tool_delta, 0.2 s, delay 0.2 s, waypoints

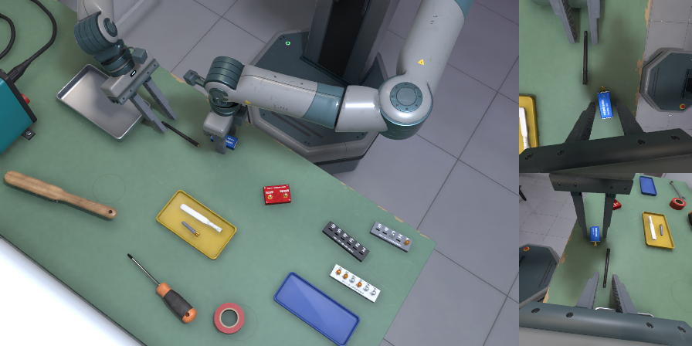R -156 1132 615, 50 80 -34, -57 0 -82, 30. L -12 1142 575, 0 100 0, 39 0 92, 47. Camera 1156, 6 92 39, 100 -6 0

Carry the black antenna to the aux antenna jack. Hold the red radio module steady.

R529503484500515500500 L500500480500502500505
